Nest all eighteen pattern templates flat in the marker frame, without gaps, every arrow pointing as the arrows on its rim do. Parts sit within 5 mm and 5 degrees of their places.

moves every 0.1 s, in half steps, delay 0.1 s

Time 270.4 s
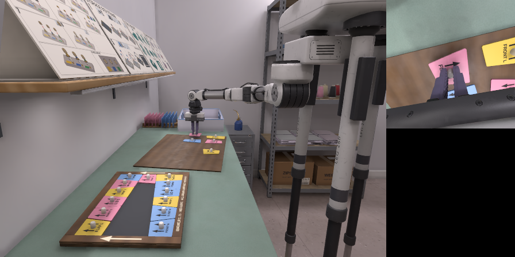C514 R501595609500600501599500483012e573530554

R488466452498490500500
R481472427498478500500
R475478406500466500500e530488504
R471486388500454500500e524490503
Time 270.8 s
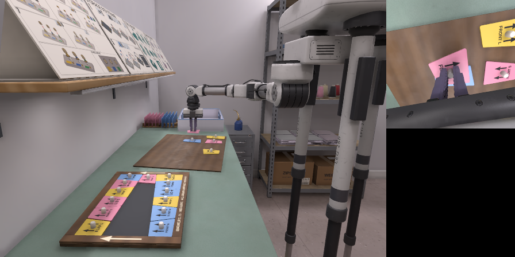C514 R498590597500600501600500494012e577528554

R466492377498444500500e518496500
R465496371498430500500e504498500
R464500367498420500500e496500500
R464500365498416500500e480498500
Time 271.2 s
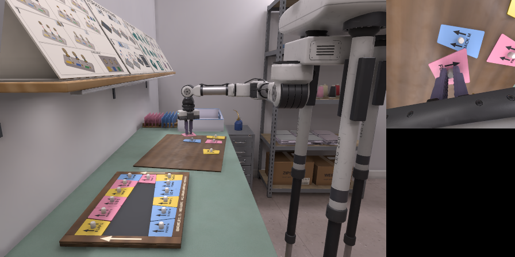C514 R491588568500600501590500544012e581527555

R464504363498416500500e470502498
R464504365500414500500e460502497
R464504365500414500500e450506494
R464506365498414500500e444502493
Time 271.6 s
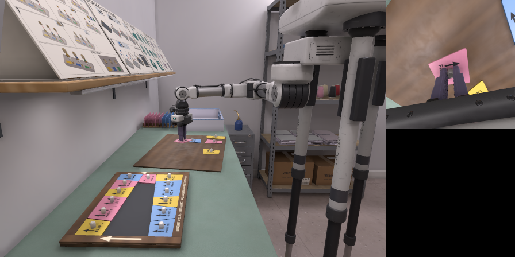C514 R484589540500600501547499588012e574527554

R464506365498414500500
R466508365500416500500
R464502367500416500500e418500478
R466506365500414500500e411498471
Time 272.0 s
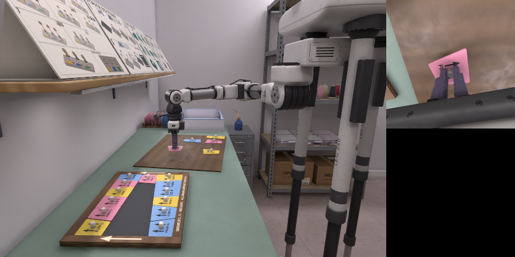C514 R477590511500600501486499599012e558528551

R464506365500414500500e408502465
R464508365498416500500e406504459
R464504367498416500500e401500448
R466504367500416500500e404502442
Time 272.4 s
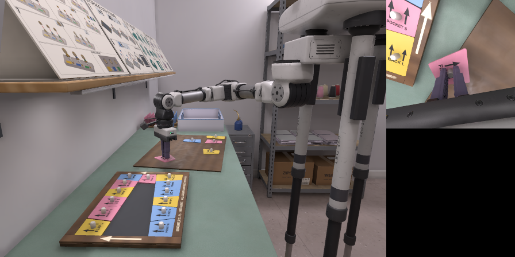C514 R470591483500600500431500572012e538528542

R465504369500420500500e403500432
R465506373500428500500e410502427
R464506379500436502500e418502424
R469506390500448502500e430506425
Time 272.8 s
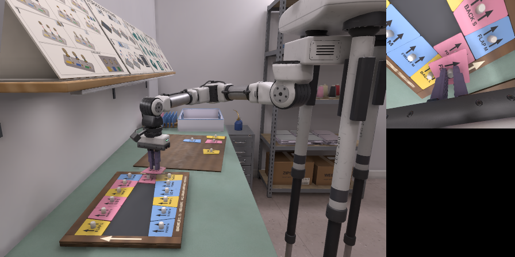C514 R463592456500600501403500526012e519528527

R475506406500460500500e444504433
R482502433498474500500e463498453
R489502460498486502500e479502471
R494500479500494502500
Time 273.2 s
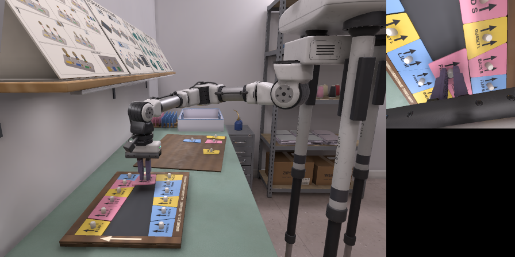C514 R459593442500600501400500506012e511528517

R497500490500496500500
R498502496
hold
R500500500
